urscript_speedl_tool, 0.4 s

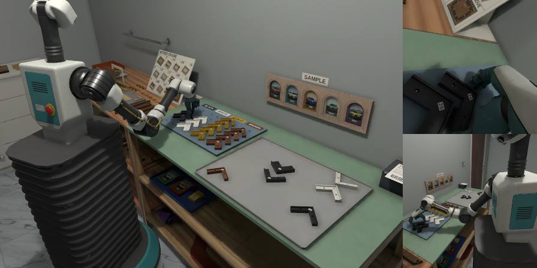R -105 726 1603, 0 100 3, 10 -3 99, 72, tips 16 3 124, 24 90 126, 6 89 125, -10 43 56, -22 42 51. Base. Camera 754, -3 47 88, 100 6 0

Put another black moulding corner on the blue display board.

speedl(in_tool([0.000, 0.000, -0.017, 0.00, 0.00, 0.00]), a=5)
rq_move(24)
set_thumb([-0.002, -0.021, 0.000])
set_index([0.000, 0.016, -0.001])
set_middle([0.000, 0.018, 0.000])
set_ring([0.000, -0.007, 0.012])
set_little([-0.001, -0.002, 0.010])
set_base([0.000, 0.000, 0.000])
